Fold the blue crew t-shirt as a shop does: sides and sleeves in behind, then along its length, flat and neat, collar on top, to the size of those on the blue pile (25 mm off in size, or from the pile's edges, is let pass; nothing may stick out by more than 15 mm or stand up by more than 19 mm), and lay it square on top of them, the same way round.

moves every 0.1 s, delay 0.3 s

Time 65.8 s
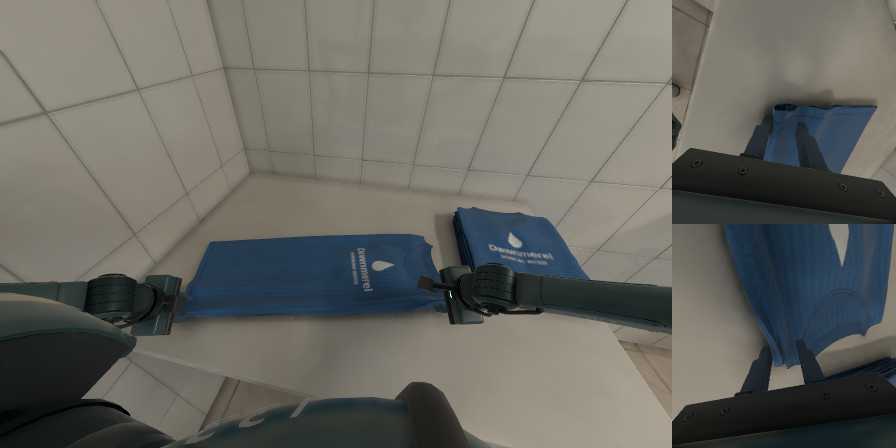C540 R563631335498589545496454589034e614547267 L410631329499589545496455589034e370534265 E518540

R499497497499500499500 L500497498499500500500
R500496495 L500495495498500500500
R501493493498500500500 L500493493498500500500
R501490492498500500500 L500491492498500500500
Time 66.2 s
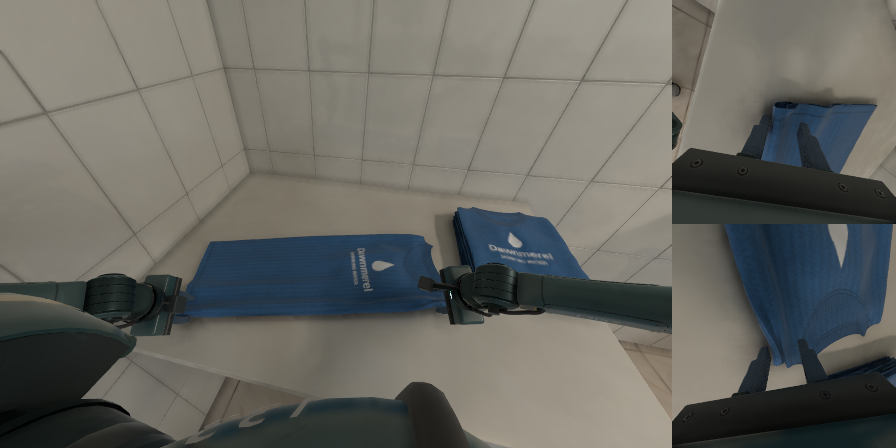C540 R562631334498589545496455589038e615546267 L410630328499589545496455589038e370533264 E518540

R500489492498500500500 L500489492498500500500e500495489
R501488493498500500500e502488497 L501488492498500500500e499494487
R500487495496500500500 L501487495497500500500
R499487497494500500500 L503487497494500500500
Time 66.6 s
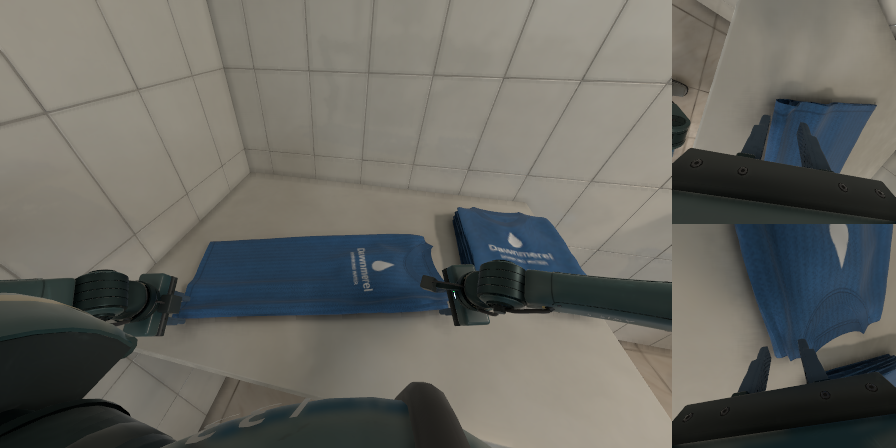C540 R563627330498590543496457590038e616544266 L410626325499591542496458591038e370530260 E518540

R498485499493500500500 L504486499493500500500
R498484500493500499500 L505484500493500500500
R497483501493500499500 L506483501493500500500
R496482502494500500500 L506483502494500500500
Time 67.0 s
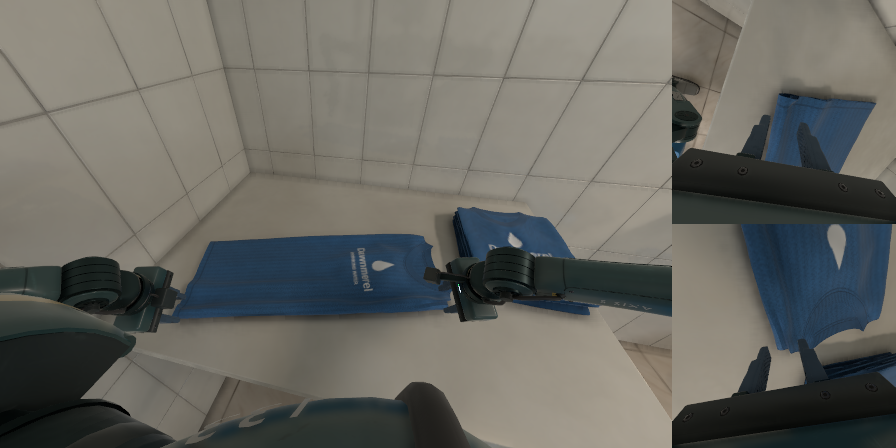C540 R562620329498593535496465593038e616538266 L411620323499594535496465594038e370528258 E518540

R495482502494500500500 L506483503494500499500
R496483502494500500500 L507482503494500499500
R495484503495500499500 L506483503495500500500
R496485503496500499500 L506485503496500500500
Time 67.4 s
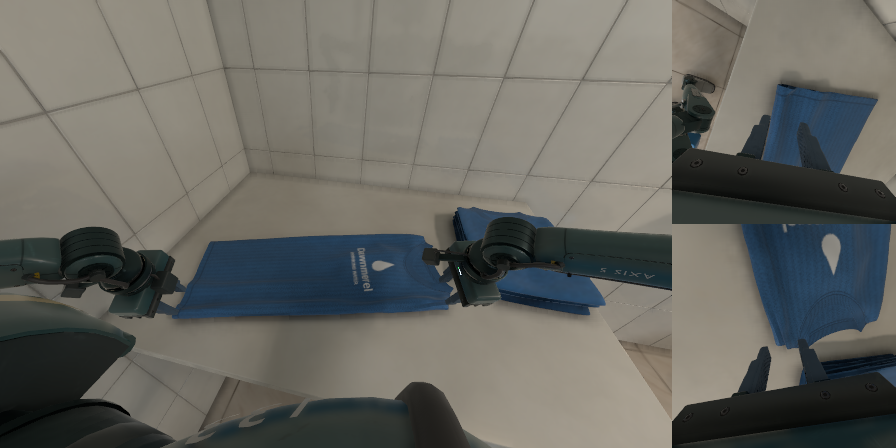C540 R561613329499597526496474596038e613533269 L414613324499597525496474597038e370528259 E518540

R496486502496500500500 L505487504497500500500
R497488502497500500500 L505489504497500500500
R498493501498500500500 L503493502
R499497501 L501497501
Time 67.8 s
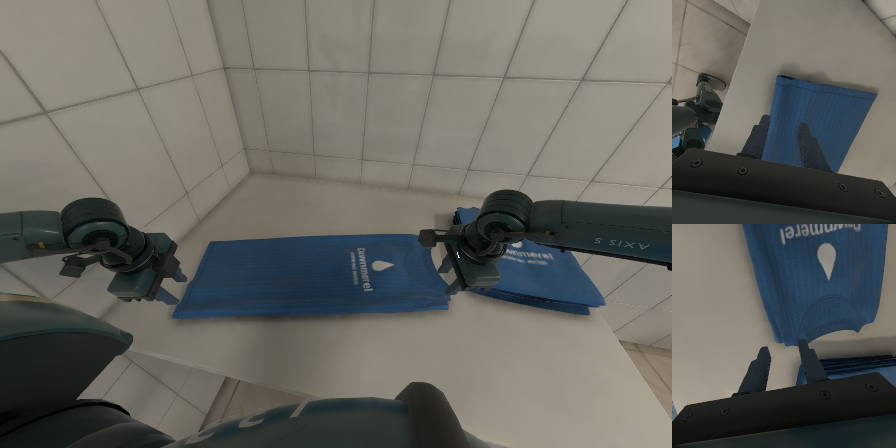C540 R559606331499598519496481598038e611530271 L417606325499598519496481598038e370530261 E518540

hold
hold
R500501500500500500528 L500500501499500500528
R497501500500502500500 L502500506499502500500
